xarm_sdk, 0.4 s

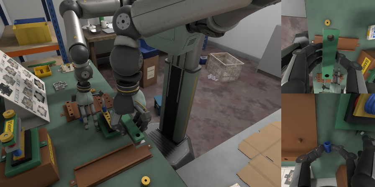R 557 -72 26, 23 5 -97, 4 100 6, 12, tips 0 -17 144, 23 91 138, 0 13 145, -23 90 138. L 529 269 203, 0 1 -100, 98 -21 -1, 25, tips 0 22 145, 23 -21 146, 0 -21 146, -23 -21 145. Base. Camera 750 564 600, -54 -61 -58, -75 66 0
right.set_servo_cartesian([557.4, -72.1, 25.8, 176.7, 13.2, 177.0])
right.set_gripper_position(82)
right.move_thumb(0.0, -16.6, 143.8)
right.move_index(23.0, 91.2, 137.5)
right.move_middle(0.0, 13.2, 145.1)
right.move_ring(-23.0, 90.3, 138.5)
left.set_servo_cartesian([529.3, 268.5, 202.5, -179.7, -0.4, 77.8])
left.set_gripper_position(172)
left.move_thumb(0.0, 22.2, 144.7)
left.move_index(23.0, -21.1, 145.6)
left.move_middle(0.0, -20.9, 146.0)
left.move_ring(-23.0, -20.6, 145.3)
base.move(0.0, 0.0, 0.0)

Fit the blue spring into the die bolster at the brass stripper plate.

right.set_servo_cartesian([559.3, -72.5, 75.7, 176.6, 13.2, 176.9])
right.set_gripper_position(0)
right.move_thumb(0.0, -10.8, 141.9)
right.move_index(23.0, 81.5, 142.6)
right.move_middle(0.0, 4.2, 142.2)
right.move_ring(-23.0, 79.7, 144.4)
left.set_servo_cartesian([528.8, 268.2, 205.6, -179.7, -0.5, 77.8])
left.set_gripper_position(72)
left.move_thumb(0.0, -13.7, 124.7)
left.move_index(23.0, 0.0, 137.5)
left.move_middle(0.0, 0.5, 137.4)
left.move_ring(-23.0, 2.2, 134.8)
base.move(-0.1, 0.0, 0.0)
